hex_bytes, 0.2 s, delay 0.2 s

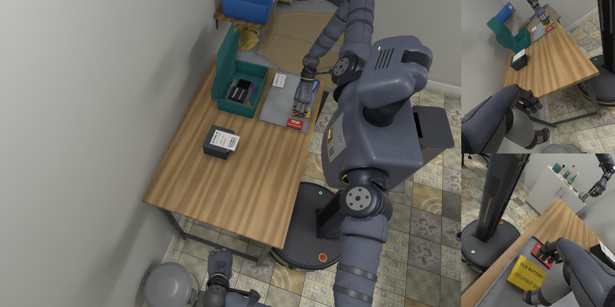R 332 1171 852, -1 100 -2, -20 -2 -98, 68, tips 15 5 125, 21 88 125, 4 88 126, -12 89 122, -27 90 109. L -29 1052 121, -1 100 0, -8 0 -100, 38, tips 15 -20 125, 21 -73 125, 4 -73 126, -13 -73 121, -28 -76 109. Base. Camera 1217, -1 89 46, 100 1 0

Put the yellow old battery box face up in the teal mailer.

8087F881D80080080048F8008008008008008008008008008008008008008008008008008008008008009A0800800800800800800800800800800800800800800800800800800
